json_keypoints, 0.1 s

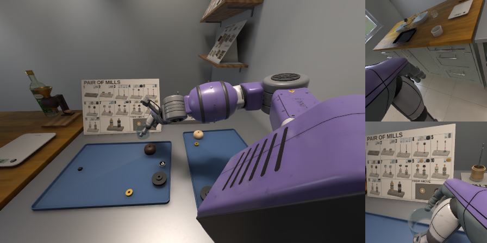R 558 -334 1027, 48 42 -77, 66 -76 0, 32, tips 15 13 124, 15 76 125, 7 44 63, -10 42 56. L 328 498 1136, 0 0 -100, -100 0 0, 96, tips 15 12 123, 21 -106 124, 4 -106 125, -13 -107 122. Base. Head -52 31. Camera 140 -71 1342, 53 -67 -51, -78 -62 0
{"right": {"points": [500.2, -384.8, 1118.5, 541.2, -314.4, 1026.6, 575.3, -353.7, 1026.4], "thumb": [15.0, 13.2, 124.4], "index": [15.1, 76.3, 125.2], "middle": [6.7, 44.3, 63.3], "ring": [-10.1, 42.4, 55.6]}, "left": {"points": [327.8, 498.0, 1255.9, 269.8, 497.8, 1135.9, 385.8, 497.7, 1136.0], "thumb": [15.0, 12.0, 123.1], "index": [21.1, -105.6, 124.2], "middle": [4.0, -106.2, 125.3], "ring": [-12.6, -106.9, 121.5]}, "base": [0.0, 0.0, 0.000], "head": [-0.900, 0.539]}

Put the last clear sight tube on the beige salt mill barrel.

{"right": {"points": [506.3, -424.4, 1139.5, 559.9, -366.0, 1047.6, 580.3, -396.3, 1047.5], "thumb": [15.9, 28.7, 122.3], "index": [16.8, 60.5, 122.3], "middle": [6.7, 44.3, 63.2], "ring": [-10.1, 42.4, 55.5]}, "left": {"points": [327.8, 498.0, 1255.9, 269.8, 497.8, 1135.9, 385.8, 497.8, 1136.0]}, "head": [-0.898, 0.539]}
